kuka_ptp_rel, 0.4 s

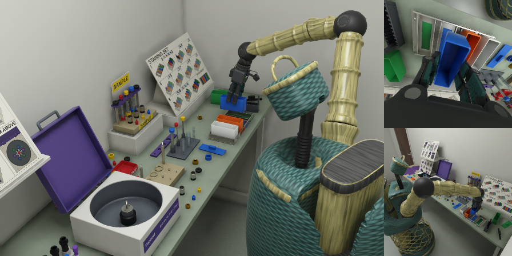R joints 160 34 5 103 -27 -52 -16, 718 -392 946, 14 20 -97, -38 91 13, 42. Torso joints 432. Base. Camera -598 977 1922, 66 -55 -52, -65 -76 -2

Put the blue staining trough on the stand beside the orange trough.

PTP_REL {A1 -1.71, A2 1.23, A3 -1.67, A4 1.39, A5 -0.88, A6 3.28, A7 -1.10}
GRIP(36.6)
